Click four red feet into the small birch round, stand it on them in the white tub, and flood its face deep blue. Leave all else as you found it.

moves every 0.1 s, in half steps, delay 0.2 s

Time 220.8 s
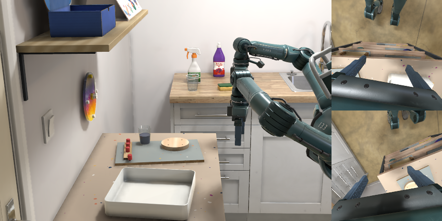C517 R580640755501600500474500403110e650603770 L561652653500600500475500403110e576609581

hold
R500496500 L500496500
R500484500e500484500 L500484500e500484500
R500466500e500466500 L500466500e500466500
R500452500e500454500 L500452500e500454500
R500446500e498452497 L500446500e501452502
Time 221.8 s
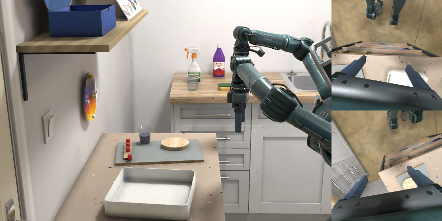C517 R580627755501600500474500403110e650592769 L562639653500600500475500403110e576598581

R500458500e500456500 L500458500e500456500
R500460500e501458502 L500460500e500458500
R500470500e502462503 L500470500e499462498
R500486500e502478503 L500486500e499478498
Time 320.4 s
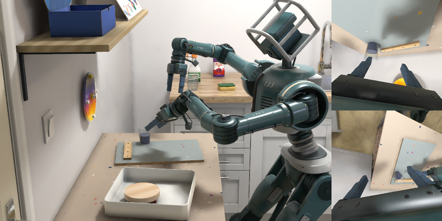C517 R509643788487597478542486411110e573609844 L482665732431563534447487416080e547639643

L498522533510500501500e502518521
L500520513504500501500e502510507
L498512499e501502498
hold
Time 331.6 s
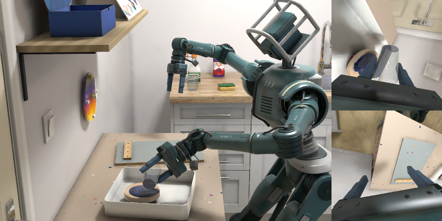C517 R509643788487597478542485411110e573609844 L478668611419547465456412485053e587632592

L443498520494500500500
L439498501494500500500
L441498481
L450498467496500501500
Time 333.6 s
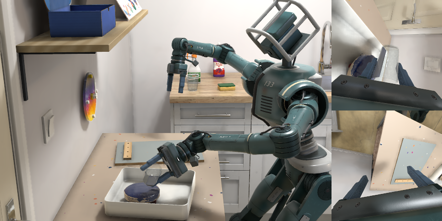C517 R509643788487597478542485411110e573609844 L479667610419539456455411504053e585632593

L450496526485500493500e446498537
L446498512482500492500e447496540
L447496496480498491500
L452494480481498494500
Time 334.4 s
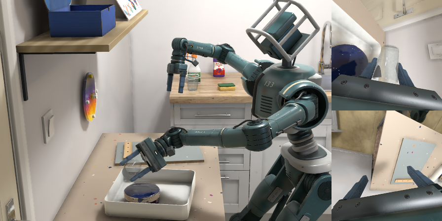C517 R509643788487597478542485411110e573609844 L461665615423535447447418523053e567631606

L525496455479496493500
L537496464481498494500
L548496475485498495500
L552498489489498496500
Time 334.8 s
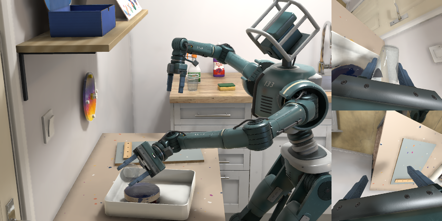C517 R509643788487597478542485411110e573609844 L462665606426531441442426533053e568630605

L551500504e528490478
L545500517
L536500526
L526500529
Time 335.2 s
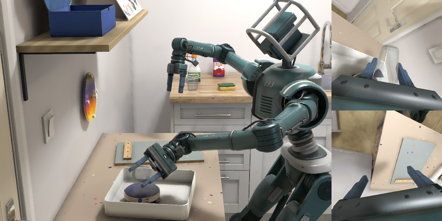C517 R509643788487597478542485411110e573609844 L472664603427528438440430539053e575629599

L515500532
L507500530
L504500520
L502500507
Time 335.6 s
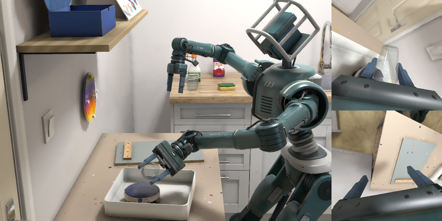C517 R509643788487597478542485411110e573609844 L478664609427528438440430539053e576629598

hold
hold
hold
hold
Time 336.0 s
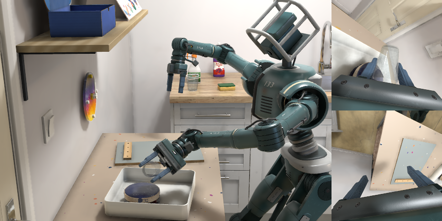C517 R509643788487597478542485411110e573609844 L479664611427528438440430539053e575629599

hold
hold
hold
hold
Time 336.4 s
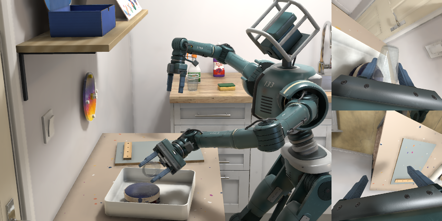C517 R509643788487597478542485411110e573609844 L479664611427528438440430539053e575629599

L500500500502500501500
L497502497511500504500
L493504496525502508500
L488508492546504515500
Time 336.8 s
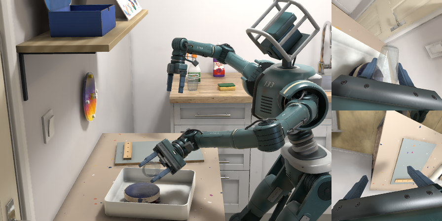C517 R509643788487597478542485411110e573609844 L479664611427528438440430538053e575629599

L485510489563504520500
L483508488572502523500
L480504489577500521500e533502481
L479498493579496515500e526494485
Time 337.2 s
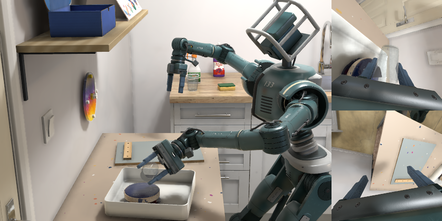C517 R509643788487597478542485411110e573609844 L476666610423538449448416516053e580630596

L478494495580494511500
L477490499579490511500
L478486503579484511500
L484492524575482507500
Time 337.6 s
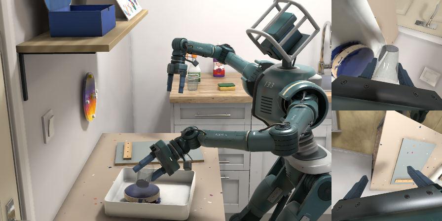C517 R509643788487597478542485411110e573610844 L472666608418551472459415466053e586631593

L490498543575480503500
L497504562573480500500
L501508576570480499500e489510507
L502508593556486497500
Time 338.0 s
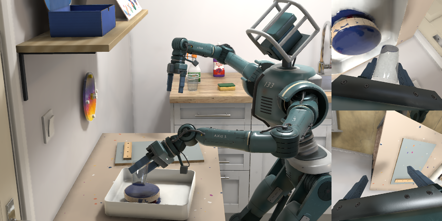C517 R509643788487597478542485411110e573610844 L469664612418556491471445422053e585632593

L502506604541494496500
L503504614524502497500
L501500622511508497500
L499498628504510499500
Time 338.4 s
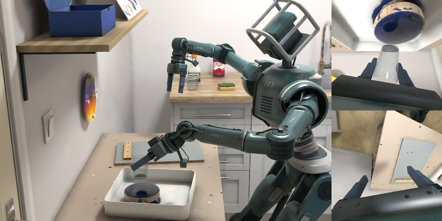C517 R509643788487597478542485411110e573609844 L469665630419558506480482404053e582635595

L499500628504510499500e450504539
L501500628504512499500
L499498626504512499500
L499500626503510497500
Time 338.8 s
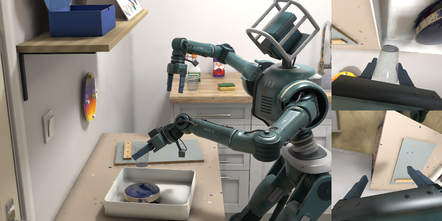C517 R509643788487597478542485411110e573609844 L469666656420558515474489404053e573638602

L501498628505510497500
L499498626504510499500e449504566
L501500626504512499500e453504569
L499498626503512499500e455502574
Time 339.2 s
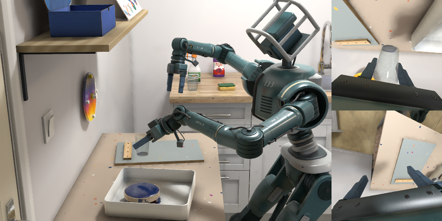C517 R509643788487597478542485411110e573609844 L469665683422559522467492406053e561640614

L501498626504510499500e457502581
L501498626504510499500
L501500626504510499500
L499498626505512497500
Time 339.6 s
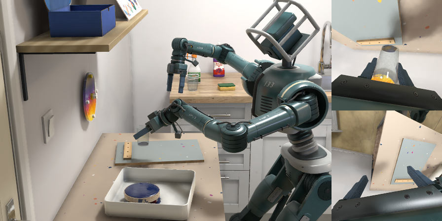C517 R509643788487597478542485411110e573609844 L469665709425559530459495409053e552640630

L501500626505512497500
L501502620503510499500e484490596
L501508609503508499500
L501522582503506499500
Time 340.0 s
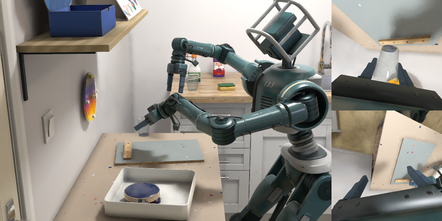C517 R509643788487597478542485411110e573609844 L469665735428559538452498412053e546641649

L501542551502504501500
L500556521
L500560506502502501500
L500550500
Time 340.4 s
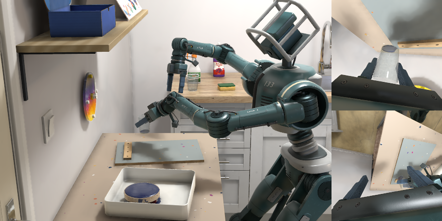C517 R509643788487597478542485411110e573609844 L469669753430559542448499414053e545641665

L500536500
L500522500
L499512497
L501506498
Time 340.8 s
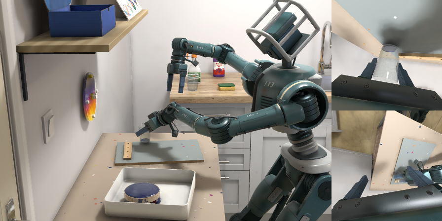C517 R509643788487597478542485411110e573609844 L469680754431558543448500415053e546647666

hold
hold
L500502500
L500502500500498500515
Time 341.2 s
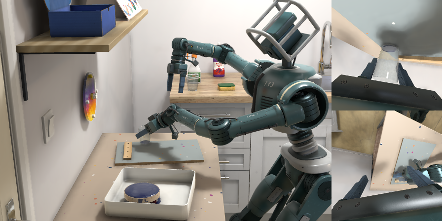C517 R509643788487597478542485411110e573609844 L469681754430558543448500415053e547648666

hold
hold
hold
L500498500500502500512
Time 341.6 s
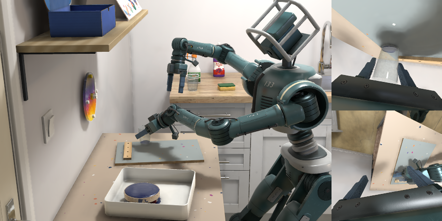C517 R509643788487597478542485411110e573609844 L469682754430558542448500414064e547648666

L506494496
L513488492
L526478483e495488469
L535466477500498500530
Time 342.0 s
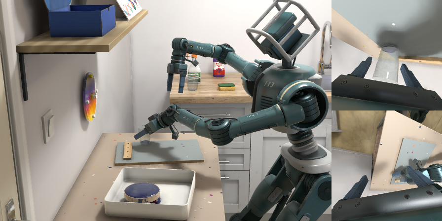C517 R509643788487597478542485411110e573609844 L470681754431558543448500415080e547648666

L540454473500492500500
L543446472500486500500
L544432468500476500500
L540424467500468500500
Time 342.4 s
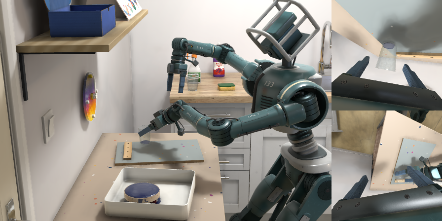C517 R509643788487597478542485411110e573609844 L476675749430558541450500414098e546646658

L539422469501466498500e491460503
L537426470501468498500e491460510
L528444478498474499500
L519464487498482499500
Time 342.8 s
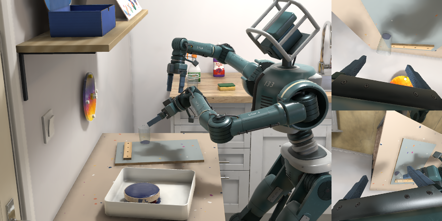C517 R509643788487597478542485411110e573609844 L485660743423558527467500405110e545641656

L508484494
L503494497
hold
hold
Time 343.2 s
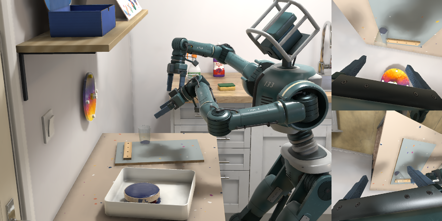C517 R509643788487597478542485411110e573609844 L489652739420558516480500402110e544636658

L500498485500494500500
L502494467501488498500
L508490437501480496500
L513486414502472494500
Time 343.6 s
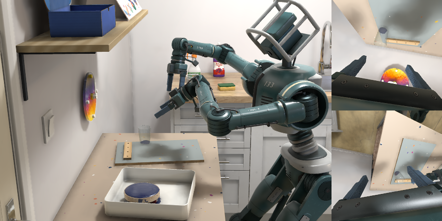C517 R509643788487597478542485411110e573609844 L489651738420558515482499402110e544636657

L515484400502466494500e505492451
L515482394502464494500e506490454
L517482390500464494500e509492452
L516484392501464492500e510486449
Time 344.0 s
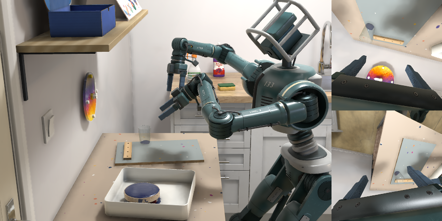C517 R509643788487597478542485411110e573609844 L492649722421561501500501400110e545636650

L518484390502462492500e512466443
L518482390502462494500e516442436
Re500498500 L518480392500462494500e523428434
L520482393501464492500e528424438
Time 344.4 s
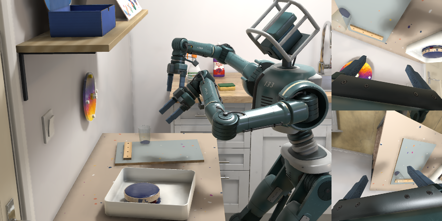C517 R509643788487597478542485411110e573610844 L495645700426565482525502403110e547632639

L518484397502464492500e534428441
L518484405502468494500e537430449
L514488429500476494500e531444464
L508492454499484496500e522460478
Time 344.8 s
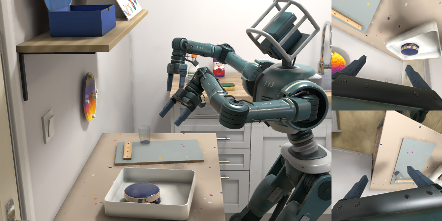C517 R509643788487597478542485411110e573609844 L499641678436568464550501413110e553617625

L502498480501492498500e514470490
L501500492e507482498
Le502492501
hold
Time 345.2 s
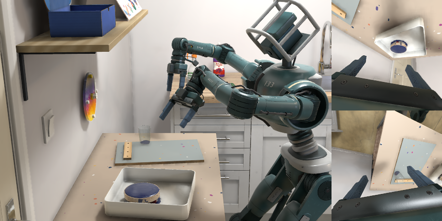C517 R509643788487597478542485411110e573609844 L501639667443569456560500420110e558608620

hold
hold
hold
hold
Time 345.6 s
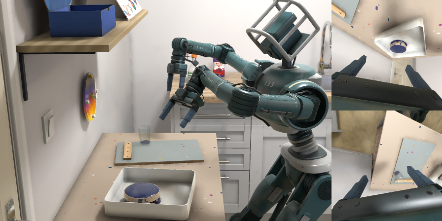C517 R509643788487597478542485411110e573609844 L501639667443570456561500420110e558607620

hold
hold
hold
hold
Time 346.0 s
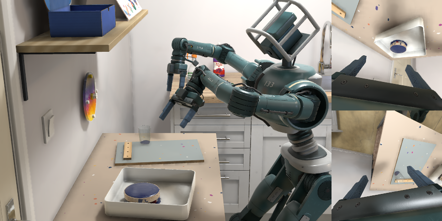C517 R509643788487597478542485411110e573609844 L501639667443570456561500420110e558607620

hold
hold
hold
hold
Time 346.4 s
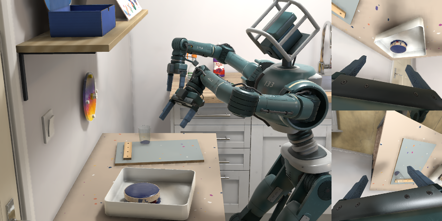C517 R509643788487597478542485411110e573609844 L501639667443570456561500420110e558607620

hold
hold
hold
hold
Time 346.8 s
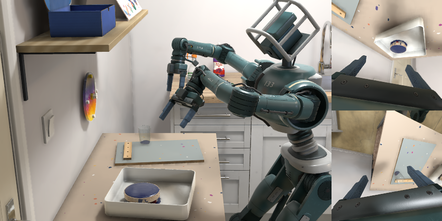C517 R509643788487597478542485411110e573609844 L501639667443570456560500420110e558607620

done
